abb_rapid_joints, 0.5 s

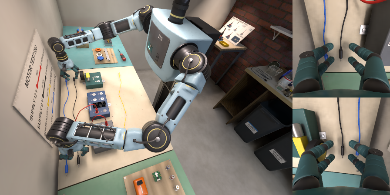R joints 54 31 -56 58 62 -91 20, 541 -266 55, -14 4 -99, 99 0 -14, 32, tips 19 -24 131, 19 24 131, -19 24 131, -19 -24 131. L joints 44 34 -47 73 53 -89 25, 536 254 51, 0 -3 -100, -100 0 0, 32, tips 18 24 131, 19 -25 131, -19 -25 131, -19 24 131. Torso joints 766. Base. Camera 422 521 703, -36 -57 -74, -92 35 18
T_ROB_R: MoveAbsJ [53.7,30.5,-56.2,58.3,62.0,-91.1,20.3], vmax, fine, tool0;
T_ROB_R: g_MoveTo 32.2;
T_ROB_R: Set_thumb [18.7,-24.2,131.0];
T_ROB_R: Set_index [18.6,24.1,130.8];
T_ROB_R: Set_middle [-18.6,24.3,130.8];
T_ROB_R: Set_ring [-18.6,-24.0,131.0];
T_ROB_L: MoveAbsJ [43.6,33.7,-47.3,73.0,52.9,-88.5,24.8], vmax, fine, tool0;
T_ROB_L: g_MoveTo 32.4;
T_ROB_L: Set_thumb [18.4,24.1,131.2];
T_ROB_L: Set_index [18.6,-24.6,131.0];
T_ROB_L: Set_middle [-18.6,-24.5,131.0];
T_ROB_L: Set_ring [-18.6,24.4,131.1];
Set_torso [765.7];
Set_base [0.0,0.0,0.0];

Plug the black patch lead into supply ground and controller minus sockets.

T_ROB_R: MoveAbsJ [53.6,25.5,-57.1,47.7,60.3,-85.7,15.9], vmax, fine, tool0;
T_ROB_R: g_MoveTo 31.7;
T_ROB_R: Set_thumb [18.7,-23.6,131.1];
T_ROB_R: Set_index [18.6,24.9,130.6];
T_ROB_R: Set_middle [-18.6,25.0,130.5];
T_ROB_R: Set_ring [-18.6,-24.1,131.0];
T_ROB_L: MoveAbsJ [42.4,31.0,-48.3,66.9,51.3,-83.6,22.5], vmax, fine, tool0;
T_ROB_L: g_MoveTo 8.3;
T_ROB_L: Set_thumb [18.4,15.2,129.7];
T_ROB_L: Set_index [18.6,-13.5,129.0];
T_ROB_L: Set_middle [-18.6,-13.4,129.0];
T_ROB_L: Set_ring [-18.6,12.8,129.1];
Set_base [-0.2,0.0,0.0];
